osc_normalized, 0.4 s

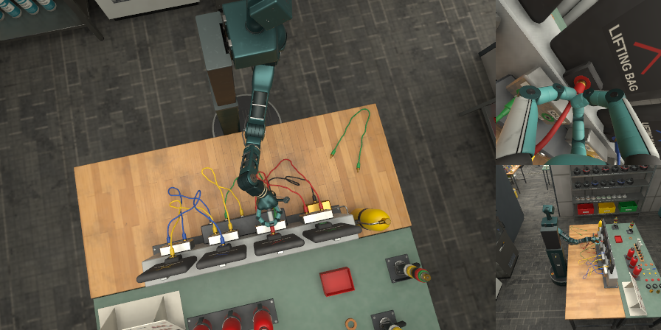R -39 -676 264, 1 -94 -34, -87 -18 46, 3, tips 0 -13 139, -3 -2 130, -12 7 139. Base. Camera -122 -563 1482, 3 14 -99, 98 -22 0

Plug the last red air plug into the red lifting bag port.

[0.000, 0.000, 0.000, 0.000, 0.000, 0.000, 0.46, 0.000, -0.112, 0.036, 0.120, 0.072, 0.038, -0.123, 0.067, 0.052, 0.000, 0.000, 0.000]
